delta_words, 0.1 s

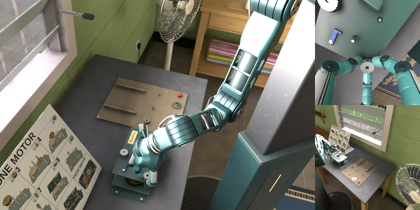R 41 797 505, 0 100 -1, 97 0 -23, 21, tips 0 -19 153, 16 9 153, -17 10 153. Base. Camera 892, 6 70 71, 100 -9 0

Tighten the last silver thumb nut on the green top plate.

R left 1 up 1 near 1 cw 27 close 15t500505498i495497498m505497498 B500500500
